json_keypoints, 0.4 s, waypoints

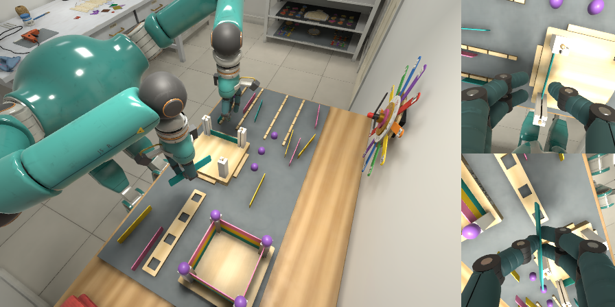R 510 -93 187, -7 3 -100, -94 34 7, 0, tips 0 -5 145, 12 8 146, -12 8 146. L 475 172 151, -2 5 -100, 24 -97 -6, 22, tips 0 20 146, 12 -19 147, -12 -19 146. Camera 774 -295 651, -34 52 -79, 85 52 -3
{"right": {"points": [517.8, -96.1, 306.4, 519.1, -96.4, 186.0, 500.3, -89.6, 187.4], "thumb": [0.0, -5.4, 145.2], "index": [11.5, 8.3, 146.2], "middle": [-11.5, 8.5, 146.2]}, "left": {"points": [477.3, 165.6, 270.7, 480.1, 151.8, 149.7, 470.1, 192.5, 152.1], "thumb": [0.0, 20.3, 145.8], "index": [11.5, -18.9, 146.8], "middle": [-11.5, -18.9, 146.1]}}

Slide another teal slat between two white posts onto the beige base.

{"right": {"points": [490.9, -51.4, 304.4, 492.0, -51.7, 184.0, 478.1, -37.3, 185.5], "thumb": [0.0, 10.2, 137.2], "index": [11.5, -2.6, 141.1], "middle": [-11.5, -2.9, 141.6]}, "left": {"points": [485.6, 231.6, 263.1, 493.7, 220.7, 142.0, 466.6, 252.9, 144.6], "thumb": [0.0, 20.2, 145.9], "index": [11.5, -19.0, 146.9], "middle": [-11.5, -19.0, 146.1]}}
